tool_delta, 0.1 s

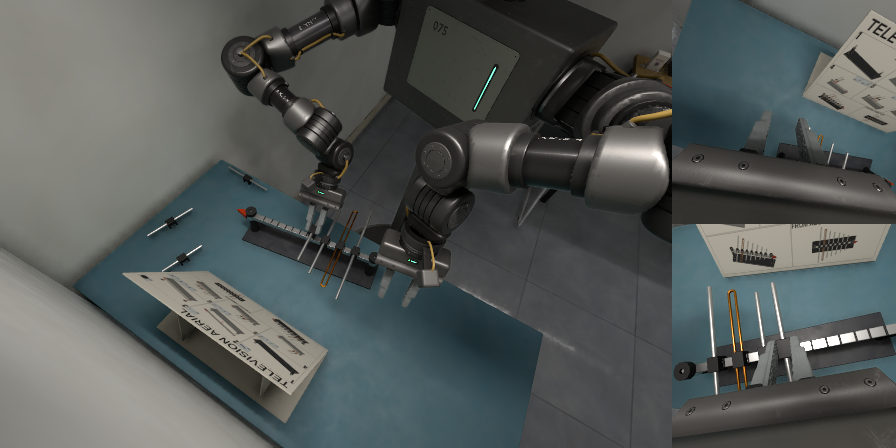R -5 723 468, -21 82 -53, -93 0 36, 18. L 150 549 217, -13 94 -32, -93 -1 36, 34. Base. Camera 861, 6 83 55, 100 -8 0

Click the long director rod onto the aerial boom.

R494508507500500500482 L500500500 B500500500
